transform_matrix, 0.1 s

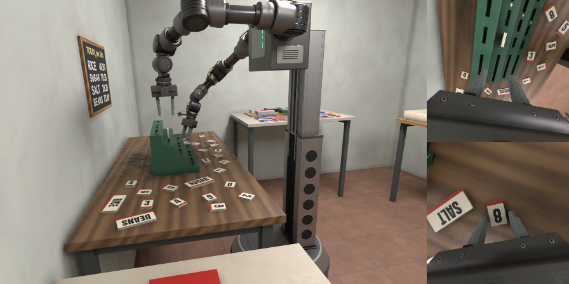R 503 -391 21, 34 24 -91, 57 -82 0, 46. L 586 111 257, 0 -1 -100, -100 -5 0, 47. Base. Camera 520 1291 419, -11 -96 -25, -99 13 -4
right matrix: 0.749 0.570 0.337 0.503 0.520 -0.821 0.235 -0.391 0.411 -0.001 -0.912 0.021; gripper: 0.046
left matrix: 0.049 -0.999 0.000 0.586 -0.999 -0.049 -0.006 0.111 0.006 0.001 -1.000 0.257; gripper: 0.047
base: 0.000 0.000 0.000

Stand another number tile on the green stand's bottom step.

right matrix: 0.748 0.571 0.337 0.503 0.521 -0.821 0.235 -0.390 0.411 -0.001 -0.912 0.017; gripper: 0.029
left matrix: 0.050 -0.999 -0.002 0.586 -0.999 -0.050 -0.006 0.111 0.006 0.002 -1.000 0.257
